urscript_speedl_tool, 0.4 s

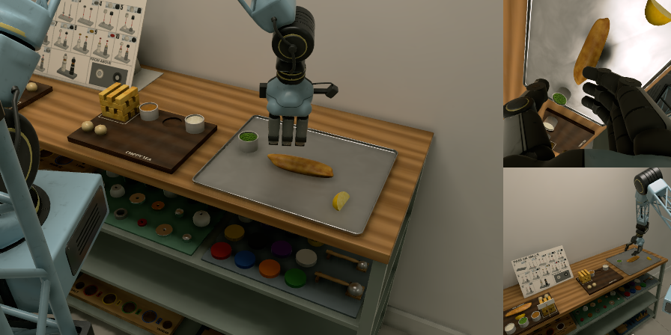R 85 632 977, 1 98 21, -6 21 -98, 61, tips 0 -83 176, 30 1 173, 0 2 175, -30 0 173. Camera 1600, 0 60 80, 100 -1 0

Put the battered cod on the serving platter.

speedl(in_tool([0.077, 0.071, 0.106, 0.05, 0.13, 0.62]), a=5)
rq_move(157)
set_thumb([0.000, 0.000, 0.000])
set_index([0.000, -0.008, -0.010])
set_middle([0.000, -0.008, -0.010])
set_ring([0.000, -0.008, -0.012])
